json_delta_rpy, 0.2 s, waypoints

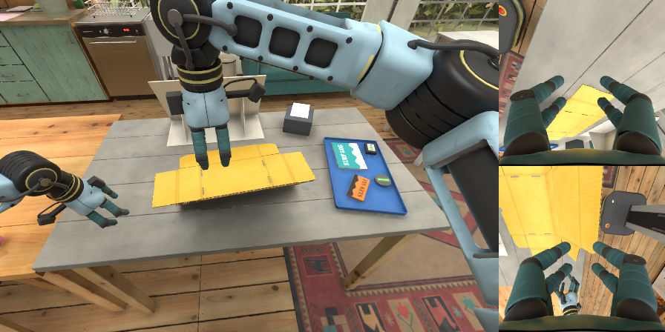R 438 30 1116, 0 0 -100, -99 -11 0, 30, tips 19 -23 131, 19 23 131, -19 23 131, -19 -23 131. L 494 324 891, 27 -14 -95, 77 62 13, 50, tips 19 33 131, 19 -33 131, -19 -33 131, -19 33 131. Base. Head -6 46. Camera 134 -6 1391, 69 -7 -72, -10 -99 0

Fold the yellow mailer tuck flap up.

{"right": {"position": {"x": 1.3, "y": -0.1, "z": -0.6}, "thumb": {"thumb_x": 0.0, "thumb_y": -0.1, "thumb_z": 0.0}, "index": {"index_x": 0.0, "index_y": -0.2, "index_z": -0.1}, "middle": {"middle_x": 0.0, "middle_y": -0.2, "middle_z": -0.1}, "ring": {"ring_x": 0.0, "ring_y": 0.1, "ring_z": 0.0}}, "left": {"position": {"x": 1.1, "y": -0.1, "z": -0.5}, "thumb": {"thumb_x": 0.0, "thumb_y": 0.1, "thumb_z": 0.0}, "index": {"index_x": 0.0, "index_y": 0.2, "index_z": -0.1}, "middle": {"middle_x": 0.0, "middle_y": -0.3, "middle_z": 0.0}, "ring": {"ring_x": 0.0, "ring_y": 0.2, "ring_z": -0.7}}, "base": {"forward": -4.6, "left": 0.0, "turn_left": 0.0}}
